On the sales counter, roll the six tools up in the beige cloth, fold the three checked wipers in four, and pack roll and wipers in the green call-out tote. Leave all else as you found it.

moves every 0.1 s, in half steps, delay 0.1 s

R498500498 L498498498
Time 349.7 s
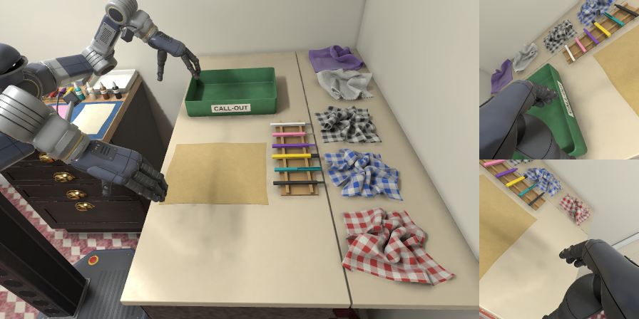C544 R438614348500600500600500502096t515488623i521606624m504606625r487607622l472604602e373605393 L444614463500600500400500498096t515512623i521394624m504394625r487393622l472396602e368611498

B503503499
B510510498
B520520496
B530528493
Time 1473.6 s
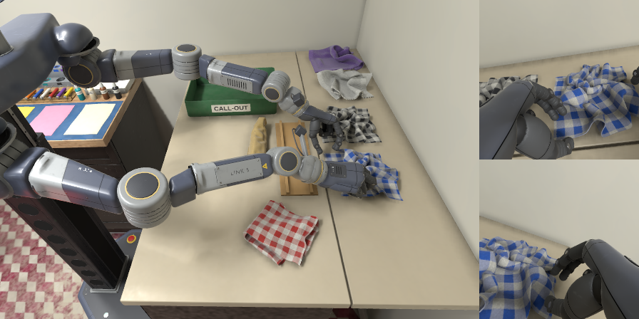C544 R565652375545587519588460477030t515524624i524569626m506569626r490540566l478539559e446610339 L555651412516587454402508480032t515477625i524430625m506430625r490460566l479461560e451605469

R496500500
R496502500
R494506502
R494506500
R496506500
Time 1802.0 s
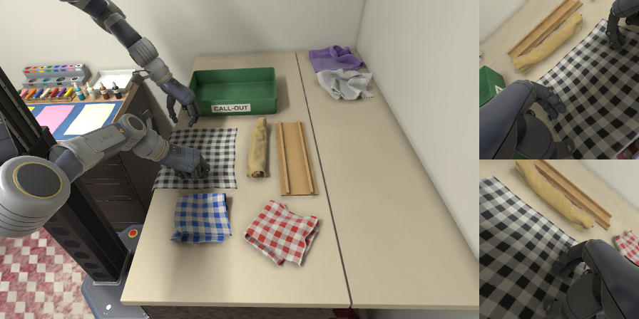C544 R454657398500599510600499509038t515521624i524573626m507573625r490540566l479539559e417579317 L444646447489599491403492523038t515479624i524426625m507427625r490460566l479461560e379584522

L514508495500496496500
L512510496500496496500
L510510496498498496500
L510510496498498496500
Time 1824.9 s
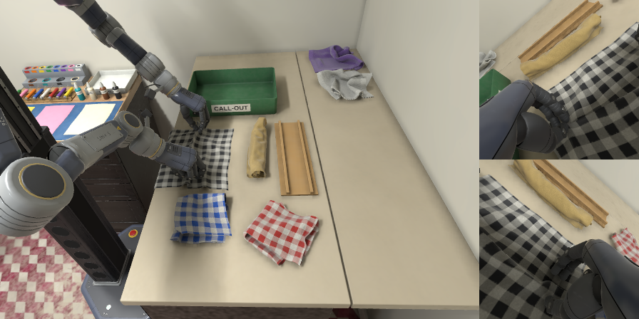C544 R452657398501600507600498506031t515524624i524570625m506570626r490540566l478539560e416581318 L455652445502600491401503514000t516456622i523444625m506445623r490457556l478458551e377592514

hold
R498500500
R498502500
R498502500
hold
R498502500
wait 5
Rt500500501
Rm501500500
hold
hold
Rm499500500
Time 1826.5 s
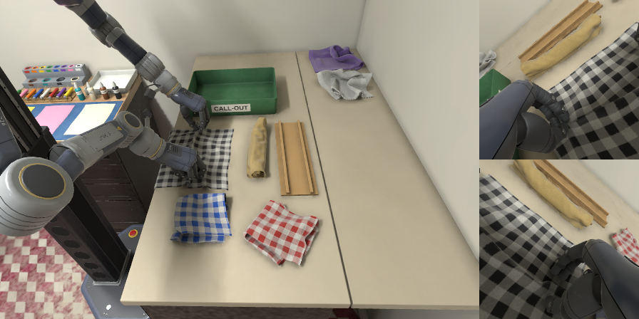C544 R452657398501600507600498506031t515525625i524570625m507570625r490540566l478539560e416582318 L455652445502600491401503514000t516456622i523444625m506445623r490457556l478458551e377592514

Rt500499500m499500500
R498504500498500502500
hold
R498502498t500498500
hold
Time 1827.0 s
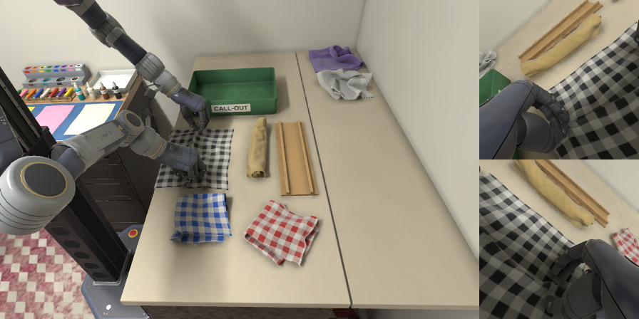C544 R452657398500600506600499506031t515524625i524570625m506570625r490540566l478539560e417581319 L455652446502600491401503514000t516456622i523444625m506445623r490457556l478458551e377592514

hold
Rt500501499i500499500m500499500
Rt500505500i500495500m500496500
hold
Ri500495500m500496500
Rt500505500i500495500m500496500
Rt500505500i500495500m500496500
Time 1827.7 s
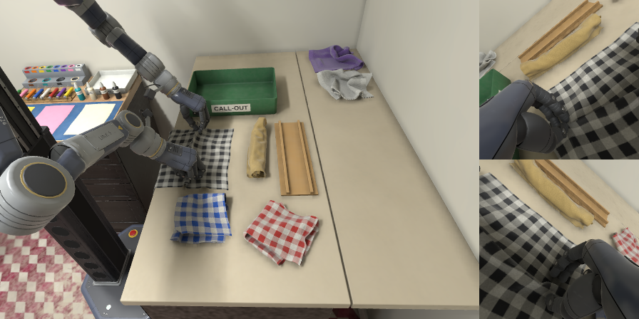C544 R452657398500600506600499506023t515528625i524565625m506566625r490540566l478539560e417581319 L455652445502600491401503514000t516456622i523444625m506445623r490457556l478458551e377592514

Rt500505500i500495500m500496500
Rt500505500i500495500m500496500
Rt500505500i500495500m500496500
Rt500505500i500495500m500496500
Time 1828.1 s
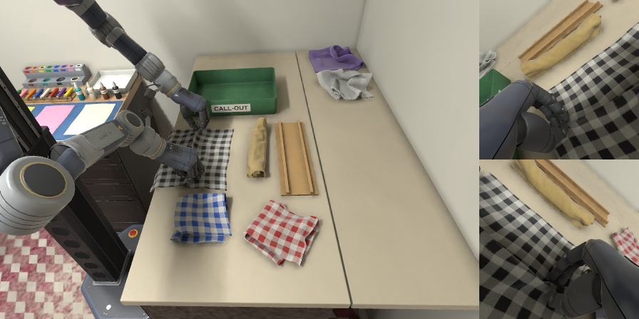C544 R452657398500600506600500506012t515533625i524559625m506561625r490540566l478539560e417581319 L455652445502600491401503514000t516456622i523444625m506445623r490457556l478458551e377592514

Rt499506500i500495500m500495500
Rt499506499i500495500m500495500
Rt499507499i500494500m500494500
Rt500503499i499494499m500499499
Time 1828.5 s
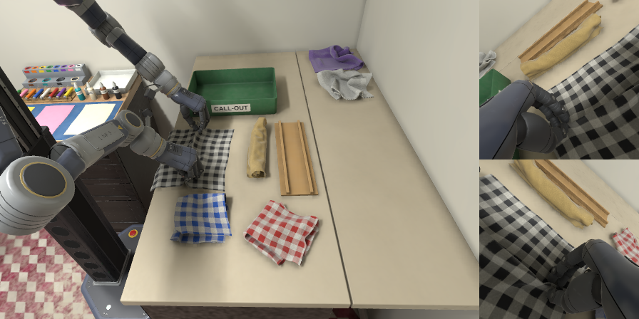C544 R452657398500600506600499506006t515535625i524554626m506559626r490540566l478539560e417581318 L455652445502600491401503514000t516456622i523444625m506445623r490457556l478458551e377592514

R498502498t500503499i499494498m500498499
Rt501511497i498494498m500495498r500500499l501501499
Rt501517494i497492497m499492497r500500497l501500497
Rt502521492i497491496m499491496
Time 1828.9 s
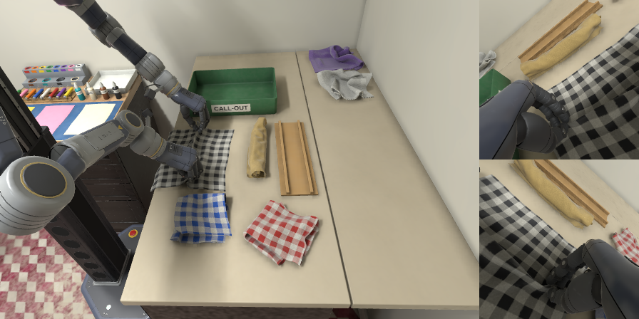C544 R452657398500600506600499506002t515536625i525551626m506556625r490540566l478539560e417581318 L455652445502600491401503514000t516456622i523444625m506445623r490457556l478458551e377592514

Rr500500497l501500497
Rr500500497l501500497
R498502500
Rr500500497l500500498
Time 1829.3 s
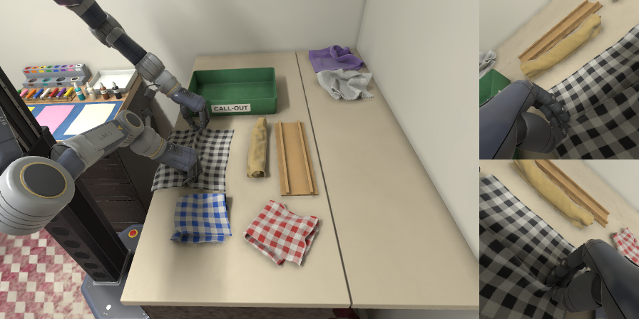C544 R452657398500600506600500506000t513540624i524550625m506553624r490540562l479539556e417581318 L455652445502600491401503514000t516456622i523444625m506445623r490457556l478458551e377592514

Rr500500497l500500498
R498502498l500500498
R498504498r499501498l500501498
hold
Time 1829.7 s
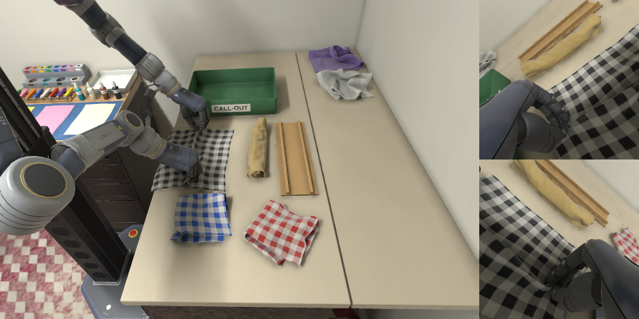C544 R452658398500600506600499506000t513540624i524550625m506553624r490541558l479540552e417582319 L455652445502600491401503514000t516456622i523444625m506445623r490457556l478458551e377592514

Rr499501499
Rr500501499l500501499
hold
R498502498r500501499l500501499
Rr500501499l500501499
hold
Rr500501499
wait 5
R498500500
R498498498
R498496498502500500500
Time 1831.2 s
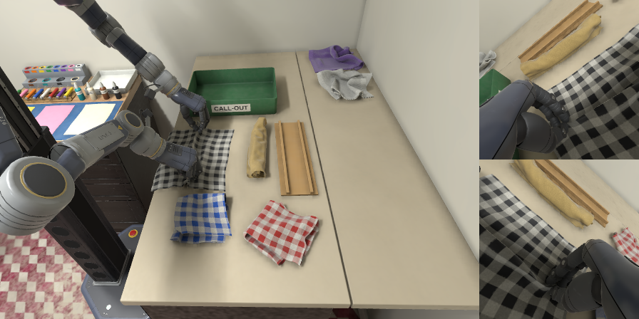C544 R452657398500600506600499506000t513540624i524550625m506553624r490543556l478542551e417582319 L455652445502600491401503514000t516456622i523444625m506445623r490457556l478458551e377592514

R498494498
R498492500
R498490500
R498490498502500498500
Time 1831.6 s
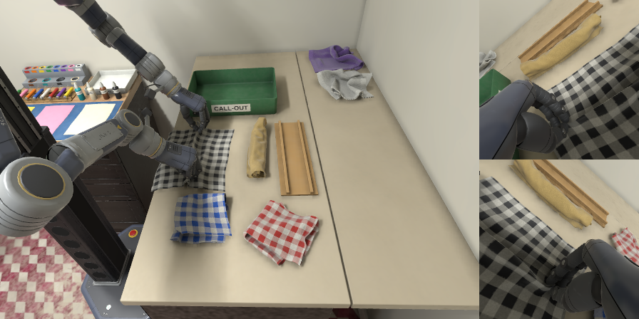C544 R452656398500600507600500506000t513540624i524550625m506554624r490543556l478542551e416581318 L455652445502600491401503514000t516456622i523444625m506445623r490457556l478458551e377592514

R500492498
R498492500t504517494
R498492500i497492497
R498492498
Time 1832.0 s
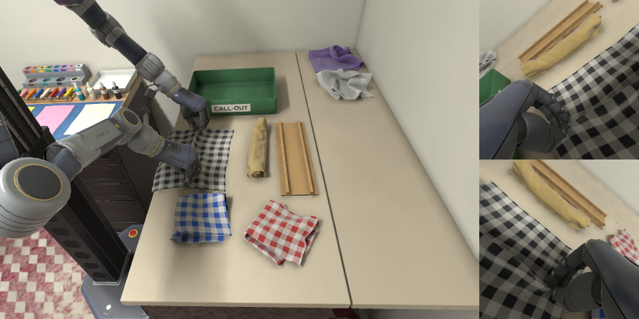C544 R452654398501600508600499506000t513541624i524550625m506554625r490543556l478542551e416580317 L455652445502600491401503514000t516456622i523444625m506445623r490457556l478458551e377592514

R498490498
R498490498
R498492500502500498500
R498494500
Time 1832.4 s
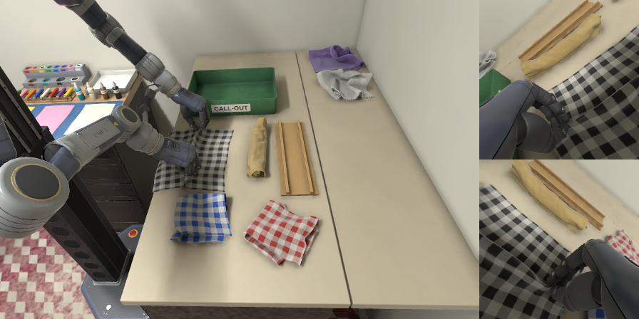C544 R452653397501600508600499506000t513541624i524550626m506554625r490543556l478542551e416580316 L455652445502600491401503514000t516456622i523444625m506445623r490457556l478458551e377592514

R498496500
Li499507498
R498498500
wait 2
R498498498 L498496500
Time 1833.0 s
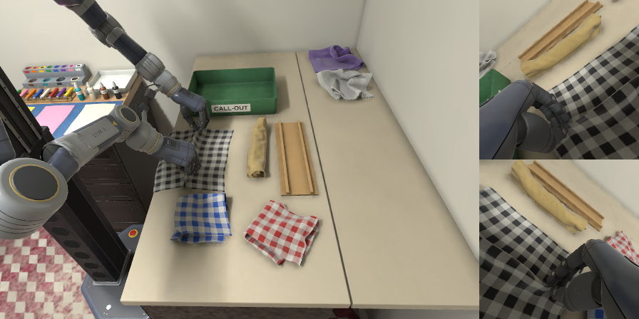C544 R452652398501600509600498506000t513541624i524550626m506554625r490543556l478542551e416580316 L455652445502600491401503514000t516456622i523444625m506446623r490457556l478458551e377592514

R498494498 L498494500
R498490500 L498490500
R500488500 L500488500
R500484500 L500484500500500502500
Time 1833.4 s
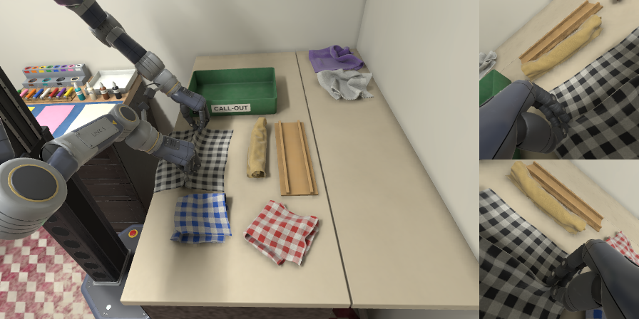C544 R452651397501600509600498506000t513541624i524550626m506554625r490543556l478542551e416579316 L455651445502600491401504514000t516456622i523444625m506446623r490457556l478458551e377592515

R500480500 L500480500
R500478498e510488498 L500478498
R502476498e510486496 L500476498500502500500
R502474500e508488498 L502474500
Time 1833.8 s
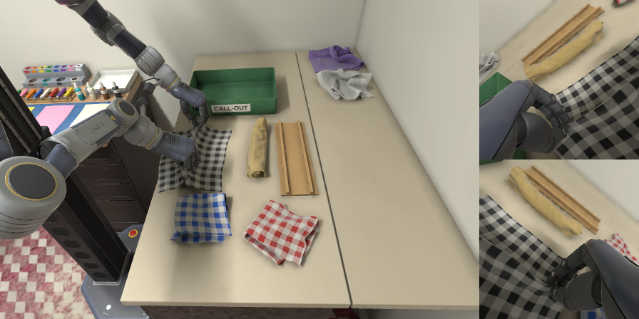C544 R453646397502600509600498506000t513541624i524550626m506554625r490543556l478542551e417577315 L455646445501600491401503514000t516456622i523444625m506446623r490457556l478458551e379591516

R500474500 L502474500
R500474500 L500474500
R502474500500502500500 L502474500500500502500
R502474500 L502474500
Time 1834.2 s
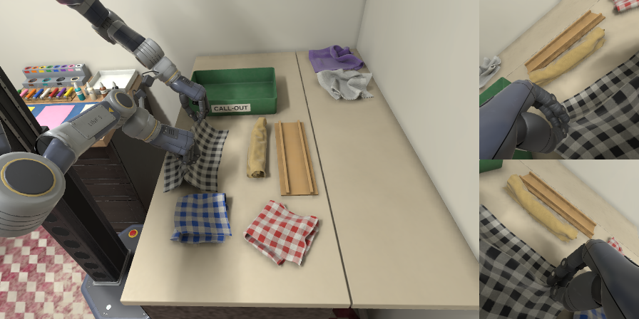C544 R454640397501600509600498506000t513541624i524550626m506554625r490543556l478542551e418575314 L456641445501600491401502515000t516456622i523444625m506446623r490457556l478458551e381590517

R504474498 L502474500
R506474498 L506474498
R506474500 L508474498
R508476498500500502500e512482496 L508474498
